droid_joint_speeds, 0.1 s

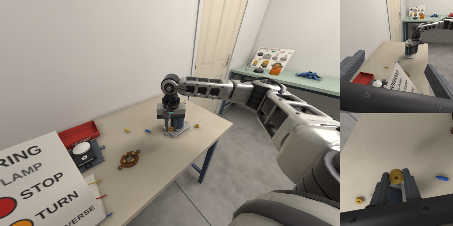R joints 82 51 -83 103 -94 92 -102, 445 -230 115, 0 0 -100, 45 90 0, 24. L joints 26 59 39 112 -53 90 -35, 331 315 444, 45 -87 -18, -87 -40 -29, 110. Torso joints 445. Base. Head -29 36. Camera 117 -43 474, 71 -39 -59, -49 -87 0

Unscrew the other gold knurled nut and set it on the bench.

[-0.43, 0.00, -0.13, -0.03, -0.36, -0.46, 0.93, 1.00, 0.00, 0.00, 0.00, 0.00, 0.00, 0.00, 0.00, 0.00, 0.000, 0.000, 0.000, 0.00, 0.00, 0.00]
